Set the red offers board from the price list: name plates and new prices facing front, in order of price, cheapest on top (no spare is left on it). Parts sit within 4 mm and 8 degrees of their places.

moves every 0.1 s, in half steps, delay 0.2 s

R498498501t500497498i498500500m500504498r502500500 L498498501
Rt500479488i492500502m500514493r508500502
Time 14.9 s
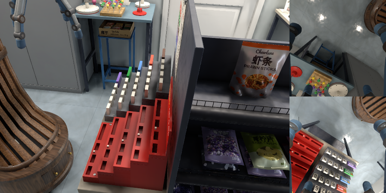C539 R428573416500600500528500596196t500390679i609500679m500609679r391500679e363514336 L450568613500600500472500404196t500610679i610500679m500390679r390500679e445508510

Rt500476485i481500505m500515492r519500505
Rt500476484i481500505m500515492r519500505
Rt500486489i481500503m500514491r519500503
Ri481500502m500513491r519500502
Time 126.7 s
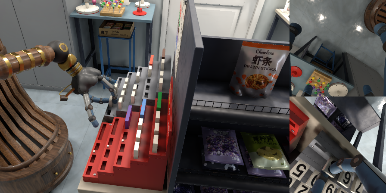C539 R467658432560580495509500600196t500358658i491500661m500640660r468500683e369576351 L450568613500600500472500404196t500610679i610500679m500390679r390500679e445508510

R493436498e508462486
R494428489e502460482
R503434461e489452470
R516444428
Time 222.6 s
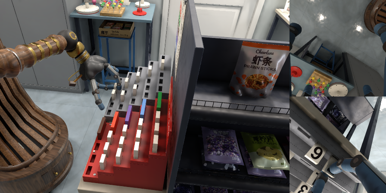C539 R469657456560580495509500600196t500358658i491500660m500640660r469500683e383580367 L450568613500600500472500404196t500610679i610500679m500390679r390500679e445508510

R488434491i498499499e509464484
R484426480
R485446448
R487472413
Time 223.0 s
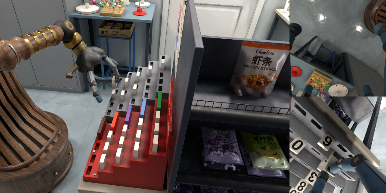C539 R467644454560580495509500600196t500358658i491499660m500640660r469499684e384573362 L450568613500600500472500404196t500610679i610500679m500390679r390500679e445508510

R487490394
R486498392500500500500e432472431
R488500392e434466437
R490498391
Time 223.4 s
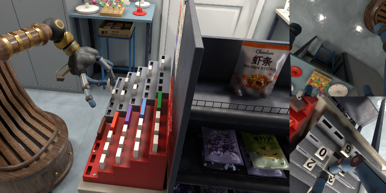C539 R464641433560580495509500600196t500358658i490499660m500640660r469499684e371568347 L450568613500600500472500404196t500610679i610500679m500390679r390500679e445508510

R489498393
R487498394
R489498393e433464456
R489498393e437462461
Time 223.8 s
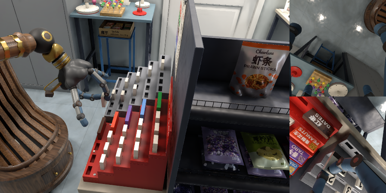C539 R462641409560580495509500600196t500358658i490499660m500640660r469499684e354561335 L450568613500600500472500404196t500610679i610500679m500390679r390500679e445508510

R487498394e442464468
R488500398e445468473
R494514408e457480482
R499532428e476496492
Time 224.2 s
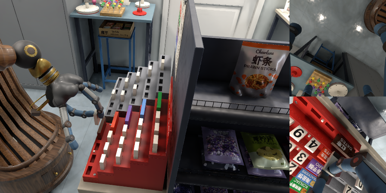C539 R460641386560580495509500600196t500358658i490499660m500640660r469499684e340553327 L450568613500600500472500404196t500610679i610500679m500390679r390500679e445508510

R505544460
R509548488
R505540502
R499526504
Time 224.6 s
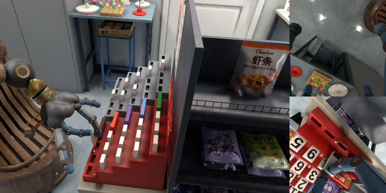C539 R461649376560580495509499600196t500358658i490499660m500640660r469499684e336554326 L450568613500600500472500404196t500610679i610500679m500390679r390500679e445508510

R498512501
hold
hold
hold
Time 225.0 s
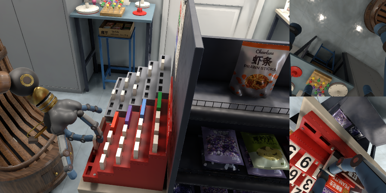C539 R462654376560580495509500600196t500358658i490499660m500640660r469499684e337559328 L450568613500600500472500404196t500610679i610500679m500390679r390500679e445508510

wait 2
R498498505
hold
R499498504
hold
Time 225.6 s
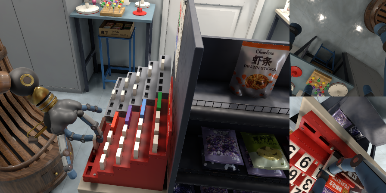C539 R461654376560580495509500600196t500358658i490499660m500640660r469499684e337559328 L450568613500600500472500404196t500610679i610500679m500390679r390500679e445508510

hold
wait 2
R499500503
hold
hold
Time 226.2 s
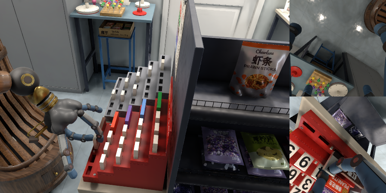C539 R462654376560580495509500600196t500358658i490499660m500640660r469499684e337559328 L450568613500600500472500404196t500610679i610500679m500390679r390500679e445508510

R498498501
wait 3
R498498501499500503500
R498498501499500504500
R499502503
R499508503
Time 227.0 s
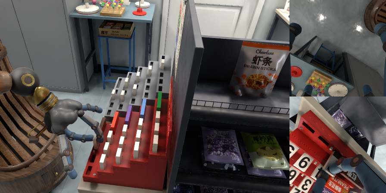C539 R462655376559580494509500600196t500358658i490499660m500640660r469499684e338558328 L450568613500600500472500404196t500610679i610500679m500390679r390500679e445508510

R499512503
R498512501
R498512501
R498510501
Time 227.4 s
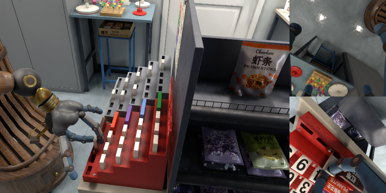C539 R462657376558581495509500600196t500358658i490499660m500640660r469499684e339560329 L450568613500600500472500404196t500610679i610500679m500390679r390500679e445508510

R499506503
hold
hold
Ri500502501r496500500
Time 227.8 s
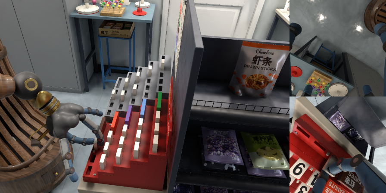C539 R462659376559581495509500600196t500358658i490499660m500640660r469499684e339561329 L450568613500600500472500404196t500610679i610500679m500390679r390500679e445508510

Ri500503502
Ri500504502r496500500
Ri500501500r496500500
Ri500499499r495500500
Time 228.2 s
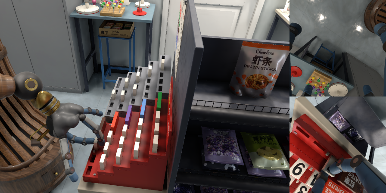C539 R462659376559581495509500600196t500358658i490501661m500640660r466499684e339561329 L450568613500600500472500404196t500610679i610500679m500390679r390500679e445508510

Ri500498499
Rr496500499
Rr496501500
Rr496501499
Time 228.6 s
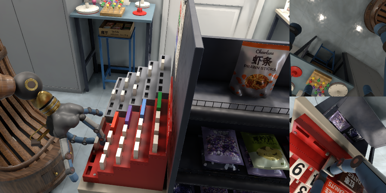C539 R462659376559581495509500600196t500358658i490501661m500640660r462499684e339561329 L450568613500600500472500404196t500610679i610500679m500390679r390500679e445508510

Rr496501499
Rr496500499
Rr496500499
R498496501r496500499
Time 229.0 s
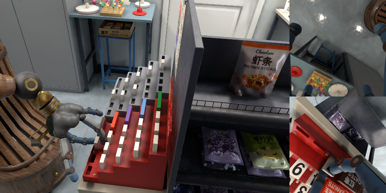C539 R462659376559581495509500600196t500358658i490500661m500640660r457500683e339561329 L450568613500600500472500404196t500610679i610500679m500390679r390500679e445508510

R494486502r496500499
R491474503r498500499
R490456502r500500499
R494442506r502500499
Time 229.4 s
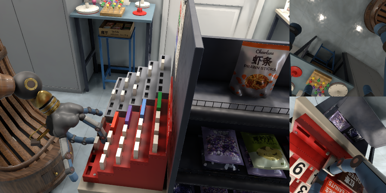C539 R461657377559581495509500600196t500358658i490500661m500640660r452500682e338560328 L450568613500600500472500404196t500610679i610500679m500390679r390500679e445508510

R508438529r502500499
R525440557r502500499e550474509
R539452577r502500499e574484522
R547464587r501500499e584500533
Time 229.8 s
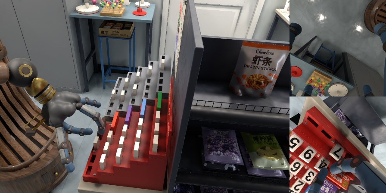C539 R462645381559581495509500600196t500358658i490500661m500640660r454500680e342553328 L450568613500600500472500404196t500610679i610500679m500390679r390500679e444508510

R549470593499500498500e584506538
R547470594
R548468591
R548468591499500498500
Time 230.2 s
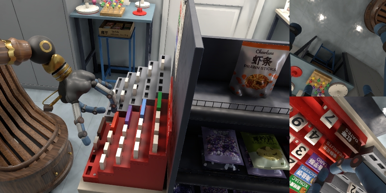C539 R472638400559581495509500600196t500358658i490500661m500640660r455500679e360553335 L450568613500600500472500404196t500610679i610500679m500390679r390500679e445508510

R546470592e582498555
R546474590e579498559
R543492578e568508558
R538516563501500497500e554520555
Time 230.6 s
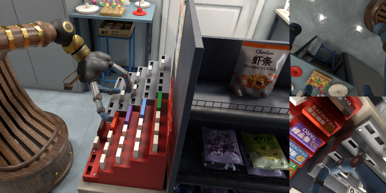C539 R483631419559580494509500600196t500358658i490500661m500640660r455500679e377553347 L450568613500600500472500404196t500610679i610500679m500390679r390500679e444508510

R524536536
R510548509
R505542496499498498500
R503526497
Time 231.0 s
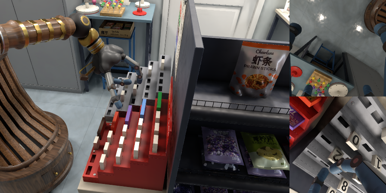C539 R491636431560580494510500600196t500358658i490500661m500640660r455500679e384558355 L450568613500600500472500404196t500610679i610500679m500390679r390500679e445508510

R501510497
hold
hold
hold
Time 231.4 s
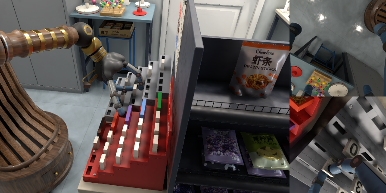C539 R492641430560580494509500600196t500358658i490500661m500640660r455500679e384560356 L450568613500600500472500404196t500610679i610500679m500390679r390500679e444508510

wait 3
R497500497
hold
R497498499
hold
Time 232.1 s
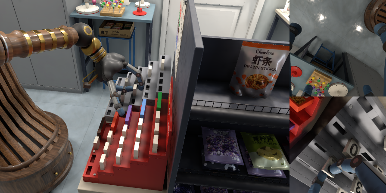C539 R492642430560580494509500600196t500358658i490500661m500640660r455500679e384560356 L450568613500600500472500404196t500610679i610500679m500390679r390500679e445508510

hold
Rr504500501
hold
Rr504500501
Rr504500501
Rr504500501
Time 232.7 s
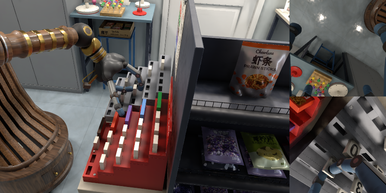C539 R491642430560580494509500600196t500358658i490500661m500640660r458500680e384560356 L450568613500600500472500404196t500610679i610500679m500390679r390500679e445508510

Rr504500501
Rr504500501
Rr504500501
Rr504500501
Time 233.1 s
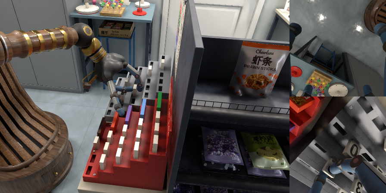C539 R491642430560580494509500600196t500358658i490500661m500640660r462500682e384560356 L450568613500600500472500404196t500610679i610500679m500390679r390500679e445508510

Rr504500500
Rr504500500
Rr504500500
R498496501r504500500
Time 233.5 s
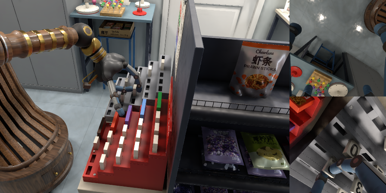C539 R491642430560580494509500600196t500358658i490500661m500640660r467500683e384560356 L450568613500600500472500404196t500610679i610500679m500390679r390500679e445508510

R498490501i500499499
R496480499r504499500
R496464499i499498498r504499500
R494450500i498499498
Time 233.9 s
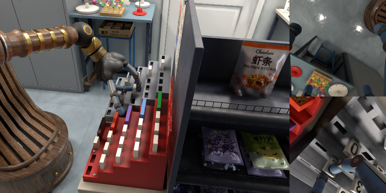C539 R491640430560580495509500600196t500358658i491500661m500640660r468500683e384560356 L450568613500600500472500404196t500610679i610500679m500390679r390500679e445508510

R488436496i497500499r506500499e503462490
R481432488e492456479
R469456456e470470464
R458490426e442488447
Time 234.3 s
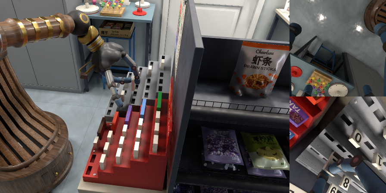C539 R489627429560579494509500600196t500358658i490499661m500640660r469499685e383551352 L450568613500600500472500404196t500610679i610500679m500390679r390500679e445508510

R454512410i500502499e431498444
R455520406e428504450
R456524408i500503498e425504451
R454526410e424502455
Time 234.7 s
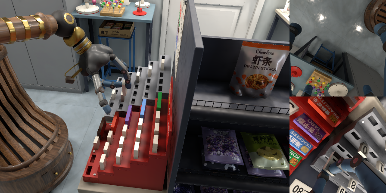C539 R480628411560580494509500600196t500358658i491500661m500640660r470500685e368550340 L450568613500600500472500404196t500610679i610500679m500390679r390500679e445508510

R454522410i498501498e424500460
R454522410i497500498e426500465
R456524409e429494468
R456524409e430492472
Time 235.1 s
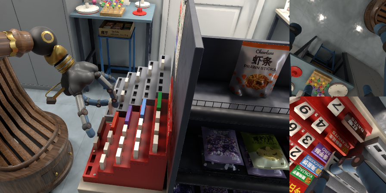C539 R471633391560580495509500600196t500358658i491501660m500640660r470500685e350550330 L450568613500600500472500404196t500610679i610500679m500390679r390500679e445508510

R456524409e432492476
R458524413e437490480
R467536427
R480548446
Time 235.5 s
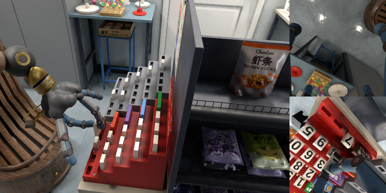C539 R462639371560580495509500600196t500358658i490501660m500640660r470500685e334548325 L450568613500600500472500404196t500610679i610500679m500390679r390500679e445508510

R494554472
R505550492
R505538502
R501524504
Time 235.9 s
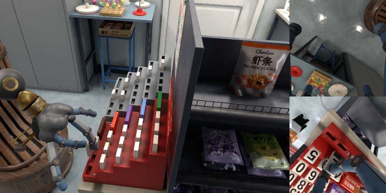C539 R460651363560580495508500600196t500358658i490501660m500640660r470500685e331554325 L450568613500600500472500404196t500610679i610500679m500390679r390500679e445508510

R499510503
hold
hold
hold
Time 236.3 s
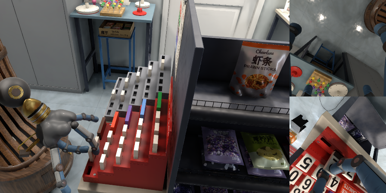C539 R460654363560580495509500600196t500358658i490501660m500640660r470500685e331556326 L450568613500600500472500404196t500610679i610500679m500390679r390500679e445508510

hold
hold
R499498503
hold
R499496504
R499496503
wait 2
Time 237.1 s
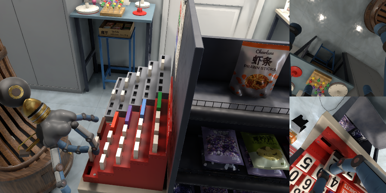C539 R461654364560580495509500600196t500358658i490501660m500640660r470500685e331556326 L450568613500600500472500404196t500610679i610500679m500390679r390500679e445508510

R498500501
R498502501
R499506503
R499508503
R499510503
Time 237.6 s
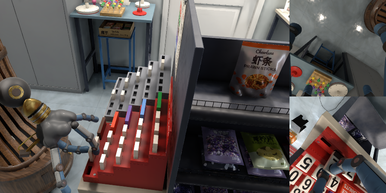C539 R461655363560580495509500600196t500358658i490501660m500640660r470500685e331557326 L450568613500600500472500404196t500610679i610500679m500390679r390500679e445508510

R499512503
R499512503
R499510503
R499506503
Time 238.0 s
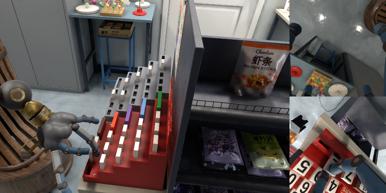C539 R461657364560580495509500600196t500358658i490501660m500640660r470500685e332559326 L450568613500600500472500404196t500610679i610500679m500390679r390500679e445508510

hold
R498498501
hold
Ri500499501r496500500
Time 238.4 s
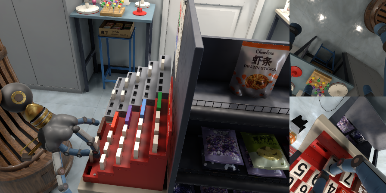C539 R461659364560580495509500600196t500358658i490501660m500640660r470500685e331560327 L450568613500600500472500404196t500610679i610500679m500390679r390500679e445508510

Ri499498501
Ri499497501r496500500
Rr496500500
Ri500500499r496500500
Ri500501500r496500500
